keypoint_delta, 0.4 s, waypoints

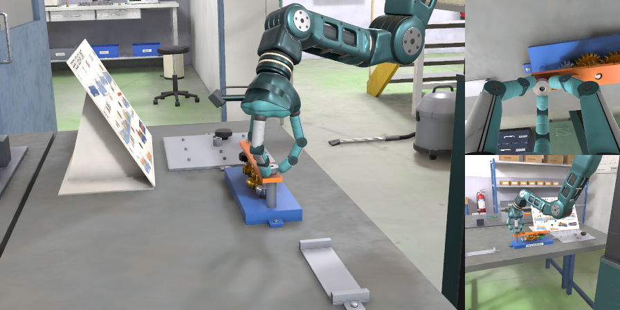R 59 331 1072, 0 100 0, 49 0 87, 22, tips 0 -20 152, 17 10 151, -16 10 151. Camera 429, -1 28 96, 100 2 0

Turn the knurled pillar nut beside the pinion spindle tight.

R500499501502500514496501484t500510495i489493495m510494495
